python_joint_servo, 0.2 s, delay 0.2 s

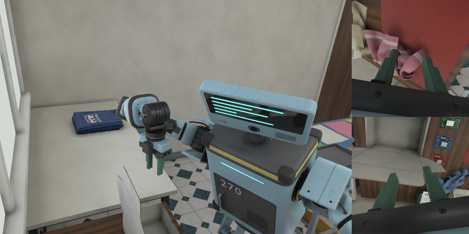R joints 138 52 -81 119 121 -106 74, 353 -223 1205, 0 1 -100, 0 100 1, 42. L joints 66 64 -69 131 32 -73 133, 451 274 889, 57 -1 -82, -73 45 -51, 40. Torso joints 459. Base. Camera 928 371 1769, -68 -61 -40, -68 73 6
right.servo_j([2.403, 0.903, -1.416, 2.081, 2.115, -1.858, 1.285])
right.gripper.move(0.042)
left.servo_j([1.149, 1.122, -1.199, 2.290, 0.558, -1.272, 2.316])
left.gripper.move(0.040)
torso.move(0.459)
base.move(0.000, 0.000, 0.000)

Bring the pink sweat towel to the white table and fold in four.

left.servo_j([1.020, 1.059, -1.168, 2.202, 0.312, -1.184, 2.593])
left.gripper.move(0.037)
